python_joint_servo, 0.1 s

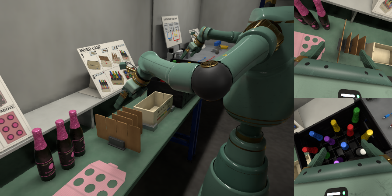R joints 47 69 -45 124 73 -98 -86, 486 -365 310, 58 -17 -79, -27 -96 0, 110. L joints 45 75 -51 116 -147 70 25, 491 387 261, 57 0 -82, 0 -100 0, 110. Torso joints 402. Base. Camera 42 994 610, 45 -79 -41, -87 -50 1
right.servo_j([0.820, 1.197, -0.784, 2.171, 1.280, -1.716, -1.498])
right.gripper.move(0.110)
left.servo_j([0.778, 1.313, -0.889, 2.027, -2.570, 1.226, 0.440])
left.gripper.move(0.110)
torso.move(0.402)
base.move(0.000, 0.000, 0.000)

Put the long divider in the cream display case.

left.servo_j([0.773, 1.311, -0.890, 2.023, -2.572, 1.219, 0.442])
left.gripper.move(0.070)
